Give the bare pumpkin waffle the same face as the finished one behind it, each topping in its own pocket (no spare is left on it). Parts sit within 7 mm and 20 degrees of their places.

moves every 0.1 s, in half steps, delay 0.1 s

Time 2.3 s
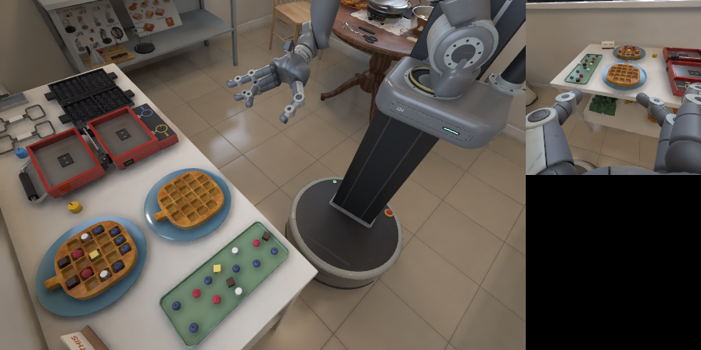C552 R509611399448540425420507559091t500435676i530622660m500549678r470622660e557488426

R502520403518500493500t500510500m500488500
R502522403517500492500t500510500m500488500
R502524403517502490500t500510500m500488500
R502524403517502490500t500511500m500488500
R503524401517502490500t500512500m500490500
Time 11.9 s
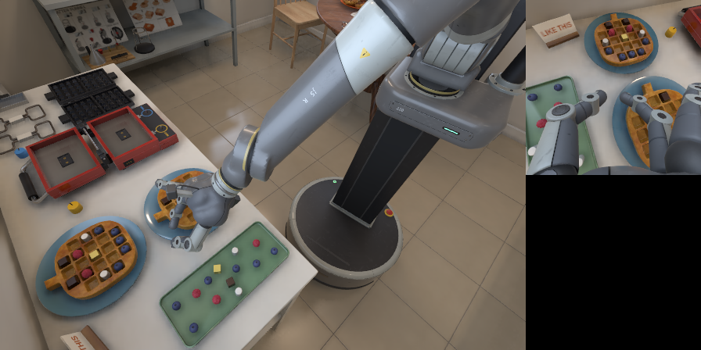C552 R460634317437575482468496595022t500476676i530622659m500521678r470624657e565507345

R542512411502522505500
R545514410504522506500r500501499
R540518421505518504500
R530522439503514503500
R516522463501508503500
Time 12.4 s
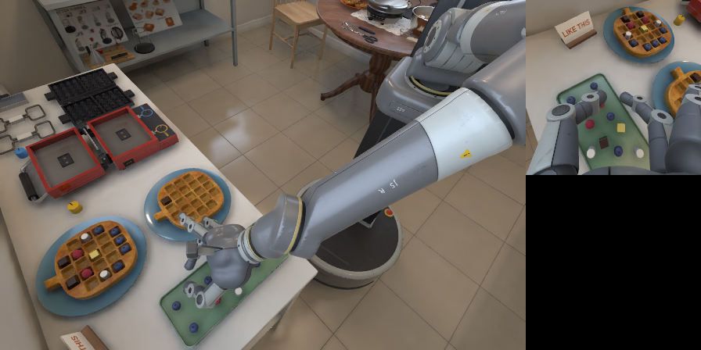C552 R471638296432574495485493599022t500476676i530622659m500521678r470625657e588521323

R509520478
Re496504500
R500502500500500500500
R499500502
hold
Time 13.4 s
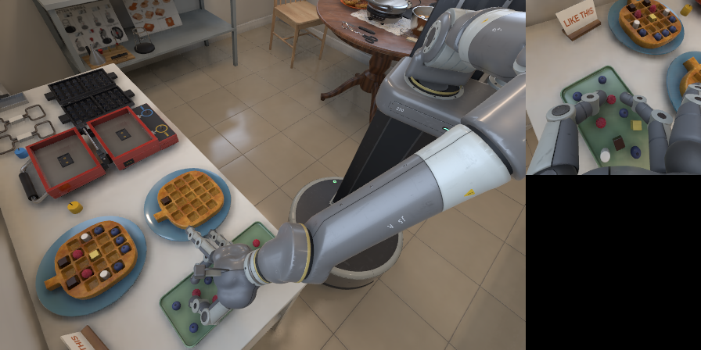C552 R473646291432573498489493599022t500476676i530622659m500521678r470625656e590529319

R500512500
R500508500
hold
hold
Rt500503500i500503497m500498500
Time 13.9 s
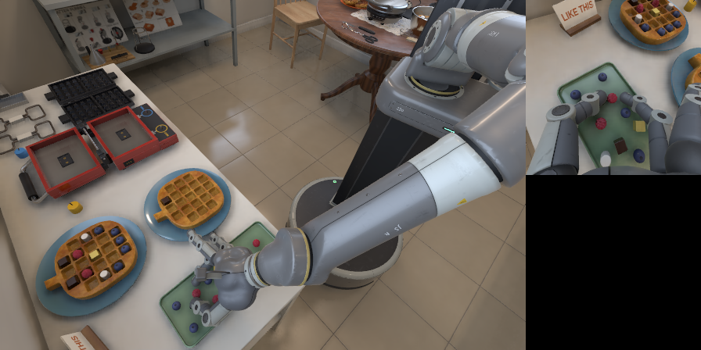C552 R473649291431573498489493599022t500476676i530622659m500521678r470625656e589531318

Rt500505500m500495500
Rt500505500
Rt500505500i500503497m500495500
Rt500505500m500495500
Rt500502499i500503497m500497499r500498502
Rt500502499i500500499m500496498r500493506
Rt500504499i500499501m500493498
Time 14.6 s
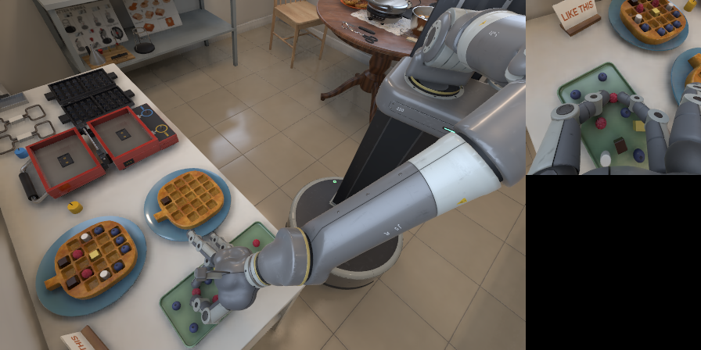C552 R473649291431573498489493599012t500481676i530620661m500517679r470624657e589531318

Ri500499501m500494498r500493506
Ri500499500r500494505
hold
R500498500
R500488500t500504498i500495504
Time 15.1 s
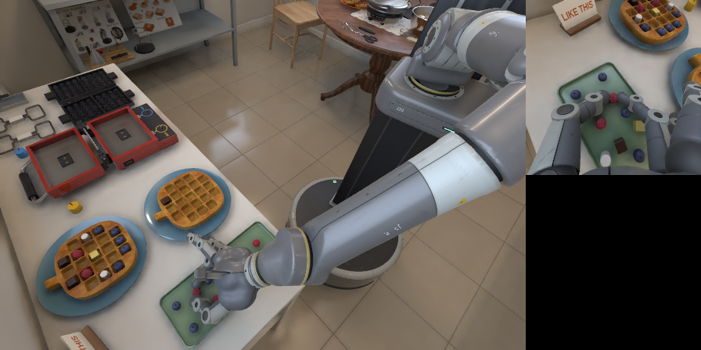C552 R473649291431573498489493599011t500482676i530616664m500516678r470615665e589531318

R499474502
R498458510500506500500e483456523
R495448522500514500500e474444535
R485448546500524500500i500500499m500494498e468446539
R479460569501530498500i500501499e459454541
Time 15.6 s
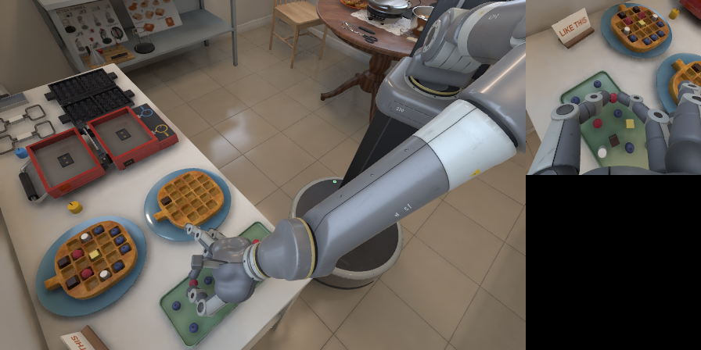C552 R473640293431573501494493600011t500482676i530611668m500516678r470614666e586522323

R477474579501534498500i500499500e455466539
R476486581500534500500i500497502e458482532
R477494579500534500500e457492529
R478498577500534500500e455496529
R474502580500534500500e453502528
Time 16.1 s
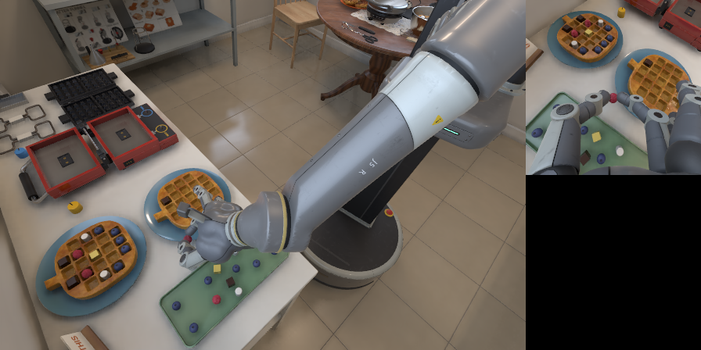C552 R466633317436573524528493596011t500482676i530609669m500516678r470614666e575514333

R475508585500534500500e451506529
R478512577501530498500e452508530
R480514568501524498500e460512522
R486516548500516500500e476514511
R492518529500508500500
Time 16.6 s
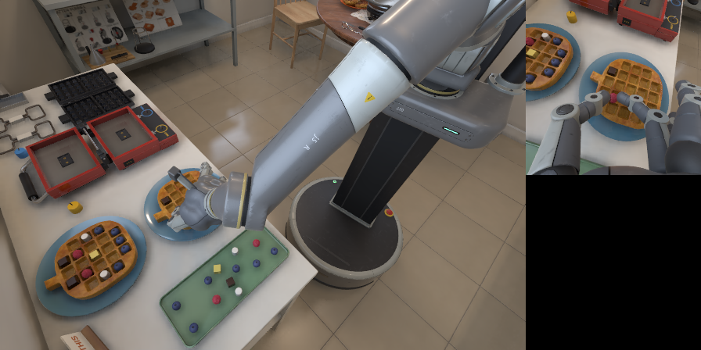C552 R460636338445573541553493584011t500482676i530608669m500516678r470614666e562516340

R496512514502504501500
hold
hold
hold
R500512500500498500500
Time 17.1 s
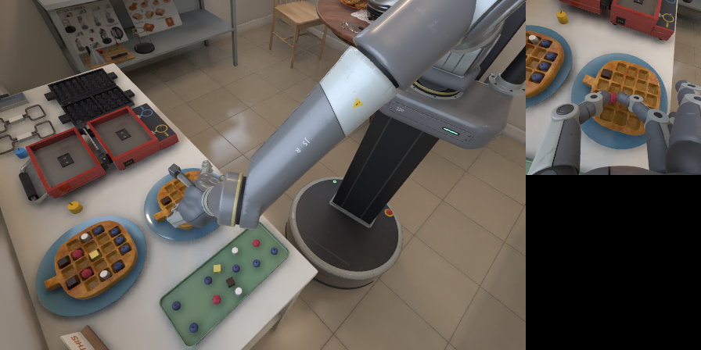C552 R459638340446573543556493583011t500482676i530608669m500516678r470614666e560518340

R500524500
R500522500
R500512500t500503499m500495498r500499500
Rt500501500m500498500r500499500
R500502500t500499500m500501500r500501500
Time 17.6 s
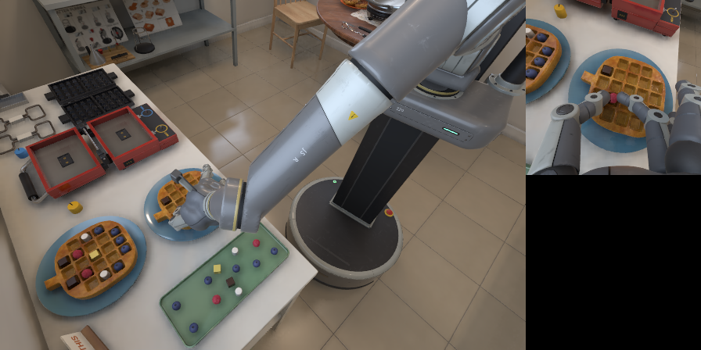C552 R459642341446573542555493583011t500482676i530608669m500516678r470613666e560521339

Rt500498500m500502500
Rt500496500m500503500
R500498500m500503500
Ri500504498r500502498
Ri500510493r500506495
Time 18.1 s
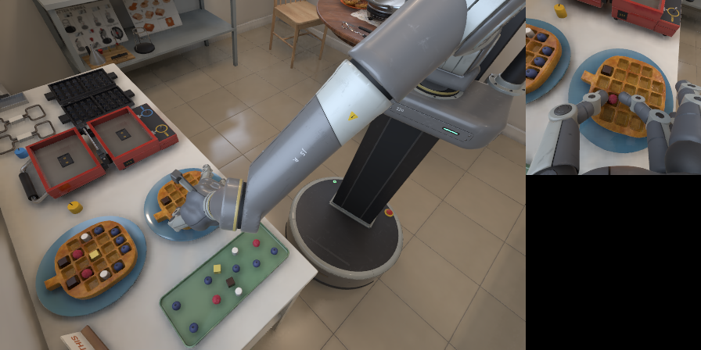C552 R459642340446573542555493583018t500478676i530609669m500520679r470614666e560521339

Ri500512491r500508494
Ri500510492r500507494
Ri500507494r500505496
Ri500504496r500503497
hold
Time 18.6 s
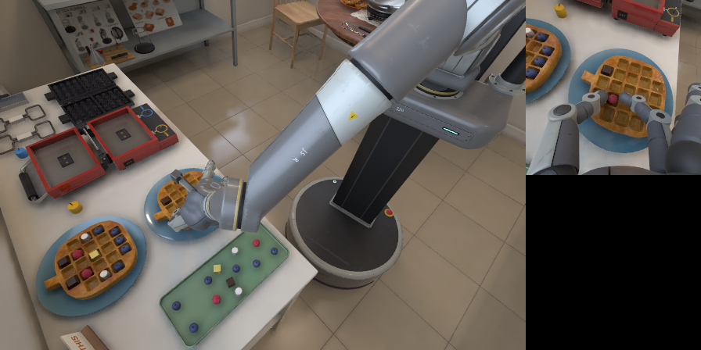C552 R459642340446573542555493583019t500478676i530622659m500520679r470624658e560521339

R500498500
R500488500i500501499r500504496
R503474497t500499500m500501500r500505496
R515466489498498499500
R532464477496498498500
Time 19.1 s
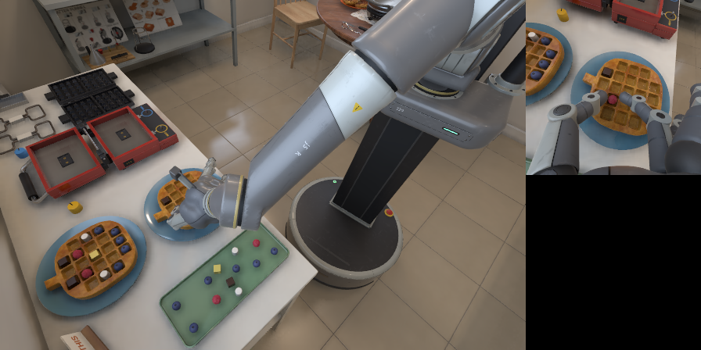C552 R460639340446573542555493583020t500478676i530624657m500521679r470622660e560519340

R549474462496498500500i500501500r500501499
R562490451496496500500
R568502447496496498500
R569508445496496498500
R568512447496496500500
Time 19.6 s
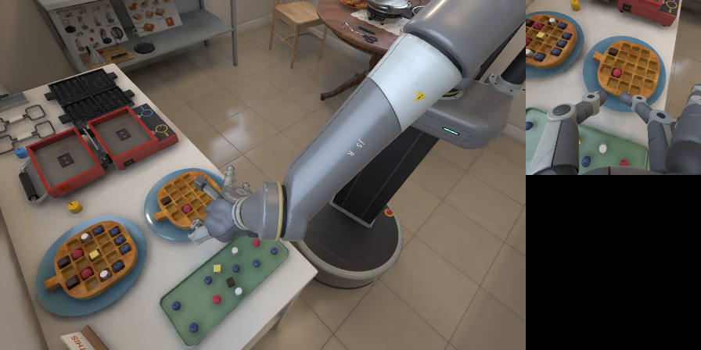C552 R476635328445575536552497586021t500477676i530625657m500521679r470625657e570511338

R568516448496496500500e543498475
R559518453496496498500e538502477
R547518461496496498500
R530518476
R519518486
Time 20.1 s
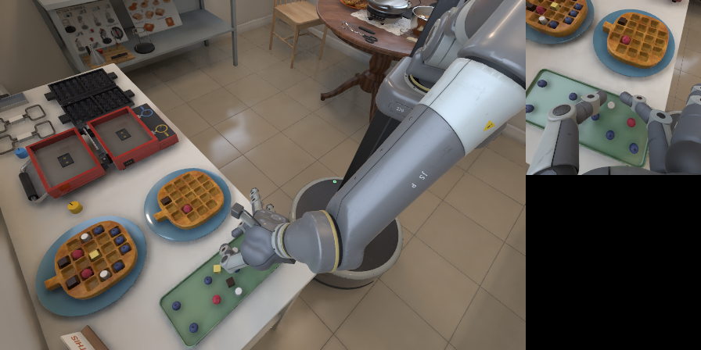C552 R491639316444576532548500587021t500477676i530625657m500521679r470625657e581510332

hold
R503502499
R500500500
hold
hold
hold
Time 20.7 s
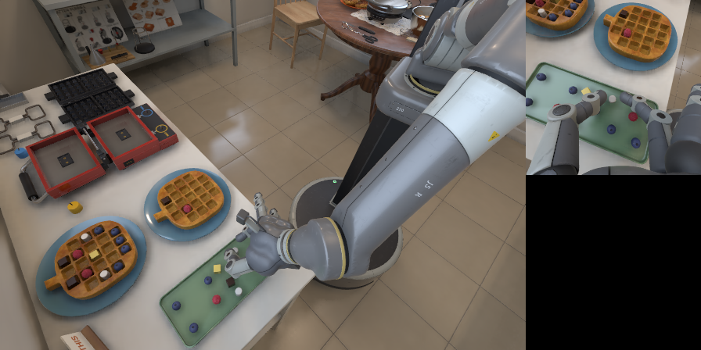C552 R493641314444576531548500588021t500477676i530625657m500521679r470625657e582512331

R500514500
R498528499
R498530499
R498522499
R500514500
